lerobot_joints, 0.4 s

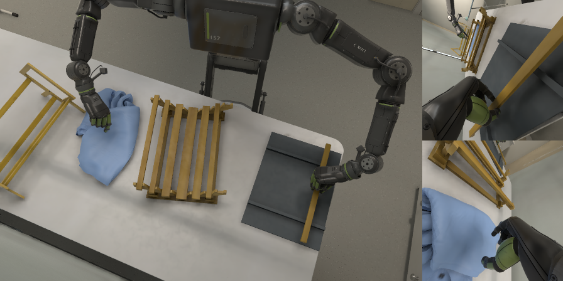R joints -47 68 25 104 104 -36 -91, 354 -451 852, 39 -19 -90, 44 90 0, 34, tips 15 13 125, 15 80 125, 6 43 75, -10 40 67, -21 39 60. L joints 50 72 -85 75 145 -50 -142, 421 403 802, 42 -9 -90, 15 99 -3, 6, tips 15 -31 124, 16 -60 125, 7 -44 68, -10 -40 60, -21 -40 54. Torso joints 470. Base. Camera 889 120 2009, -43 -10 -90, -21 98 -1
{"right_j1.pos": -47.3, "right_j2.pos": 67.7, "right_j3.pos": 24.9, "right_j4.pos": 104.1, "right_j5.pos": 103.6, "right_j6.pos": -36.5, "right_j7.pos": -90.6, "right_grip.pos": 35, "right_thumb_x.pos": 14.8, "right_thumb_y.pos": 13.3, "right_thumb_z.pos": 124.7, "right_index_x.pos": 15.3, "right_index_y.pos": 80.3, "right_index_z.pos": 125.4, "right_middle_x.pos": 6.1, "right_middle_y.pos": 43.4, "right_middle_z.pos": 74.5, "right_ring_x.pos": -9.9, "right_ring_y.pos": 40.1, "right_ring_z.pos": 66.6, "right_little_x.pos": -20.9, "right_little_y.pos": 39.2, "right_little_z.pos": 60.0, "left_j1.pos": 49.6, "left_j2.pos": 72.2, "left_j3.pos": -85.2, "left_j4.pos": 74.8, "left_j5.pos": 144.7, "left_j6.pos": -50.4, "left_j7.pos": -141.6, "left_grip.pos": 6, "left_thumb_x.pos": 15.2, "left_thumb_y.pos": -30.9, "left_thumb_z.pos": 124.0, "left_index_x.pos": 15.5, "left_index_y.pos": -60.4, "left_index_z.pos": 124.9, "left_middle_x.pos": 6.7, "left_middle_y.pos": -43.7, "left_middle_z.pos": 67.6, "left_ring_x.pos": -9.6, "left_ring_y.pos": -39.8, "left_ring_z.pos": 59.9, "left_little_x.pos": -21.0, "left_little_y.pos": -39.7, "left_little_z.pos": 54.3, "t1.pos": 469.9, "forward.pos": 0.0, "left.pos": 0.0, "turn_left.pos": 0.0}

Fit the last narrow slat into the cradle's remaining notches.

{"right_j1.pos": -47.5, "right_j2.pos": 67.7, "right_j3.pos": 25.2, "right_j4.pos": 104.3, "right_j5.pos": 103.5, "right_j6.pos": -36.6, "right_j7.pos": -90.4, "right_grip.pos": 34, "right_thumb_x.pos": 14.9, "right_thumb_y.pos": 13.4, "right_thumb_z.pos": 124.7, "right_index_x.pos": 15.4, "right_index_y.pos": 80.5, "right_index_z.pos": 125.5, "right_middle_x.pos": 6.1, "right_middle_y.pos": 43.4, "right_middle_z.pos": 74.8, "right_ring_x.pos": -10.0, "right_ring_y.pos": 40.2, "right_ring_z.pos": 65.8, "right_little_x.pos": -21.0, "right_little_y.pos": 39.5, "right_little_z.pos": 59.3, "left_j1.pos": 53.1, "left_j2.pos": 79.0, "left_j3.pos": -85.2, "left_j4.pos": 98.7, "left_j5.pos": 131.1, "left_j6.pos": -37.6, "left_j7.pos": -119.1, "left_grip.pos": 0, "left_thumb_x.pos": 17.1, "left_thumb_y.pos": -47.0, "left_thumb_z.pos": 119.1, "left_index_x.pos": 17.9, "left_index_y.pos": -44.8, "left_index_z.pos": 119.2, "left_middle_x.pos": 6.8, "left_middle_y.pos": -43.7, "left_middle_z.pos": 63.2, "left_ring_x.pos": -9.6, "left_ring_y.pos": -40.8, "left_ring_z.pos": 56.9, "left_little_x.pos": -21.2, "left_little_y.pos": -41.0, "left_little_z.pos": 51.3, "t1.pos": 468.6, "forward.pos": 0.0, "left.pos": 0.0, "turn_left.pos": 0.0}
